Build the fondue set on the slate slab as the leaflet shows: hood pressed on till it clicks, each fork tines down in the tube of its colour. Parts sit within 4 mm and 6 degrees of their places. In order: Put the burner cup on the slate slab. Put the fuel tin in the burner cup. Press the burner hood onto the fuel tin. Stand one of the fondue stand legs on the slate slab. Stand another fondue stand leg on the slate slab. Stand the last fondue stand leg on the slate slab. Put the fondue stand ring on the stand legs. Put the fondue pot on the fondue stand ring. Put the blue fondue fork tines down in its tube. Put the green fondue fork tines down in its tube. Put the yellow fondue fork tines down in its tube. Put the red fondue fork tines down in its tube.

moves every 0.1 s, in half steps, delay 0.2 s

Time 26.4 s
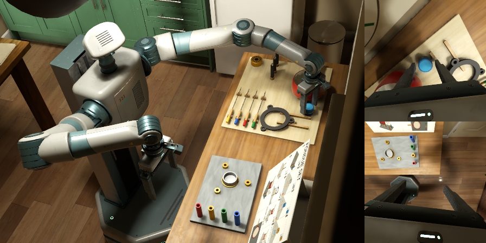C547 R441811470500600500451500413128e356746462 L591885606499600500422499437066e524808658

L498498502500500500460
L496498502500500500460
L496498502500500500460
L498498500500500500490
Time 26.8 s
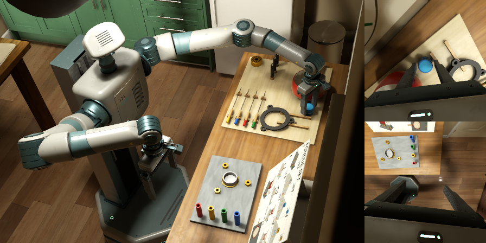C547 R441811470500600500451500413128e356746462 L591885606499600500422500437046e524808658

L498498500500500500490
L498498500500500500490
hold
hold
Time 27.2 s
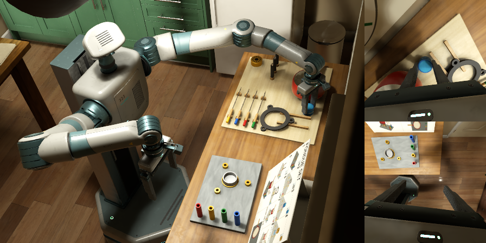C547 R441811470500600500451500413128e356746462 L591885606500600500422500437046e524808658

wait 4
L496474500500498500500
L492448498500496500500
L480414486500490498500
L462396470500484500500
L440396449500478500500
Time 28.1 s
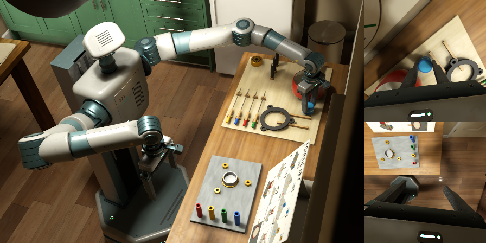C547 R441811470500600500451500413128e356746462 L591880606500600500423500436046e524805659

L423406433500474500500
L409424419500472500500
L399438413500470502500e494454478
L393454407500468502500
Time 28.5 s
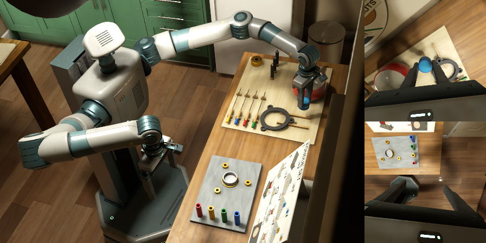C547 R441811470500600500451500413128e356746462 L581865596501600500432500426046e523797660

L391464405500466502500
L389474403500466502500
L389480403498464502500
L389486403498464502500
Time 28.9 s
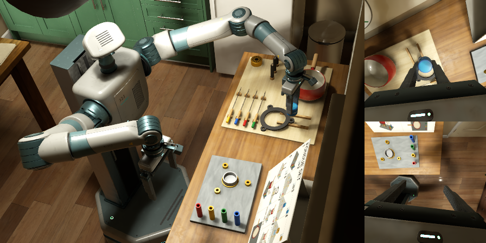C547 R441811470500600500451500413128e356746462 L564859581500600500446500416046e522791656

L389492403498464500500
L387498403500464500500
L387502403500464500500e493482424
L387506403500462502500e489482418
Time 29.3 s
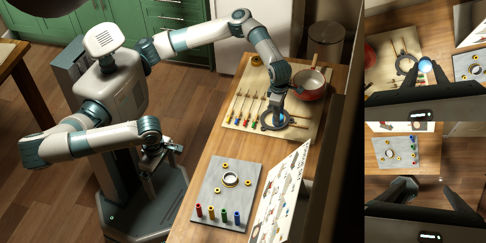C547 R441811470500600500451500413128e356746462 L547857566500600500464500407046e522788647

L389510403500462502500
L389512403500464502500
L391516403498466500500
L391520405498468500500
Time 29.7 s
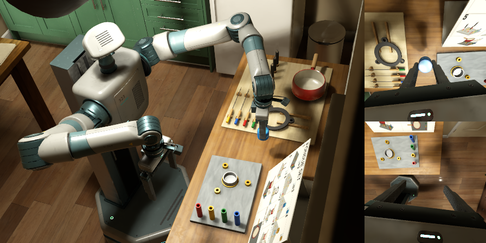C547 R441811470500600500451500413128e356746462 L530859550500600500483500401046e520785635

L391524405498468500500
L391528407500470500500
L393534409500472500500
L401540415500476500500
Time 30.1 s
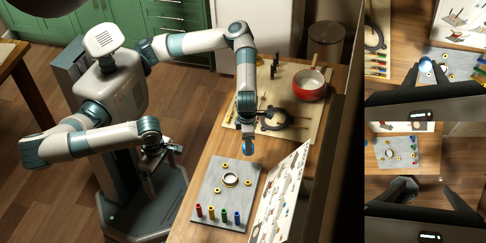C547 R441811470500600500451500413128e356746462 L513862535500600500500500400046e516784620

L415542427498478500500
L436544445498484502500
L456540466498488502500
L476528482
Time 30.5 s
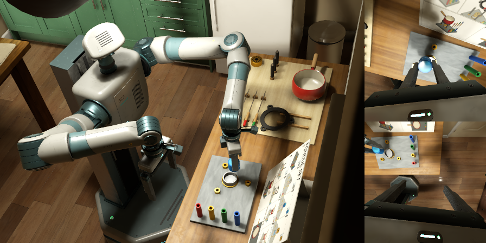C547 R441811470500600500451500413128e356746462 L499869522500600500513500401046e511787605

hold
hold
L498500502
hold
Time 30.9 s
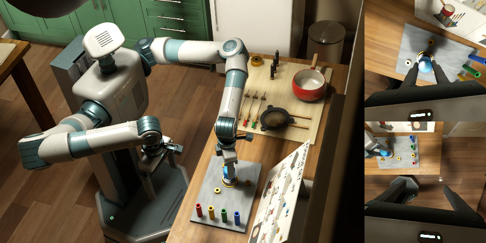C547 R441811470500600500451500413128e356746462 L497873520499600500516500401046e511789602

hold
hold
hold
L500498504
L502498506
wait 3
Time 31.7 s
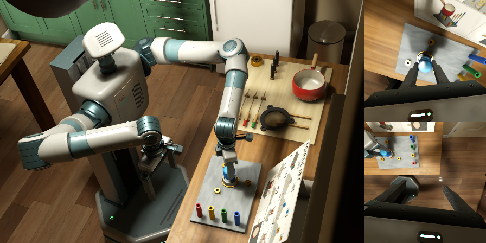C547 R441811470500600500451500413128e356746462 L497873520499600500516500401046e511789603

L498496502
hold
L498498502
L500512504500500498500
L500524504
L500534504
L500534502
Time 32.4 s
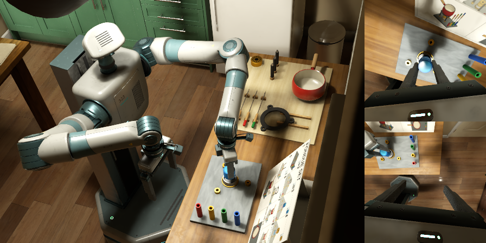C547 R441811470500600500451500413128e356746462 L497874520499600500516500401046e511790603

L498532502
L498528502
L498522504e500512494
L500514504e500508496
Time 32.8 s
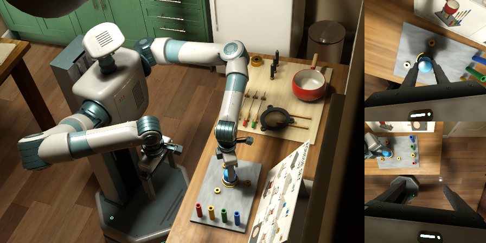C547 R441811470500600500451500413128e356746462 L497879520500600500516500401046e511793602

L500508502e498504494
hold
hold
hold
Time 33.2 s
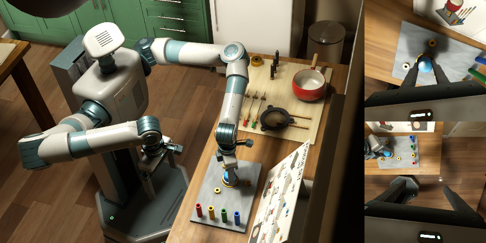C547 R441811470500600500451500413128e356746462 L497882520500600500516500401046e511794601

L498498504500500500521
hold
hold
hold
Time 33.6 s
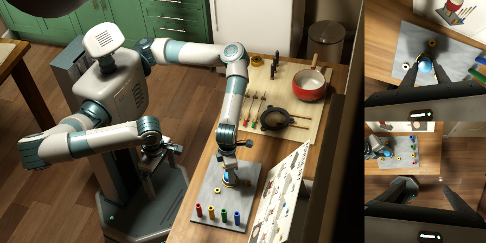C547 R441811470500600500451500413128e356746462 L497882520500600500516500401067e511793601

L500498502
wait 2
L500472504
L502446512
L508416534
L513404564498500500514
L523406596
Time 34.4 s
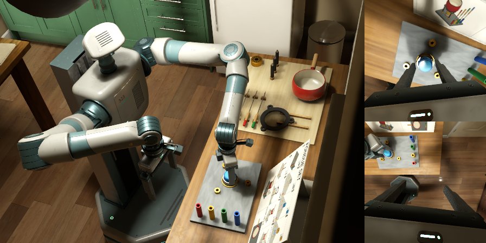C547 R441811470500600500451500413128e356746462 L497878521500600500516500401067e511790603

L529420620500500500500
L533440636
L535454644
L537468648
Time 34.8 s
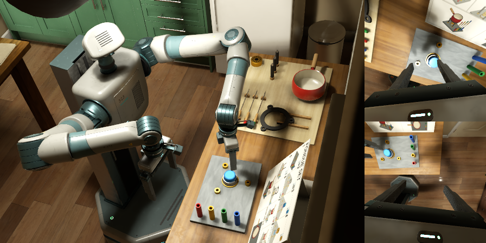C547 R441811470500600500451500413128e356746462 L501864535500600499516499401081e516781621

L537476650e517486646
L537484652
L537488652
L537492652
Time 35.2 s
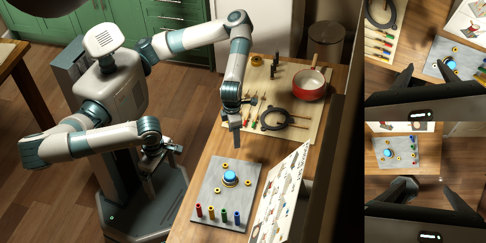C547 R441811470500600500451500413128e356746462 L507859557500600499516499401081e519778644

L539496652
L539500652
L537504652e477526648
L537506650e469530646
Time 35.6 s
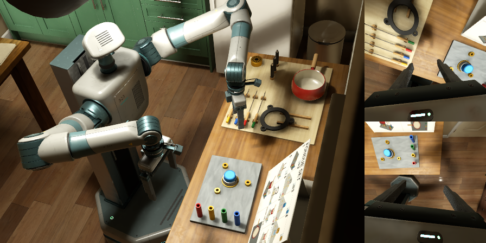C547 R441811470500600500451500413128e356746462 L513858580500600499516499401081e518781668

L537508650e461532644
L537510650e455540640
L537512650e449544634
L537514650e443548627
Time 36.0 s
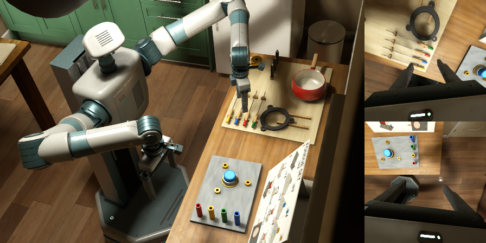C547 R441811470500600500451500413128e356746462 L519859604500600499516499401081e512786692

L537516650e437552623
L535518650e433554613
L535520648e429556607
L535522648e425556601
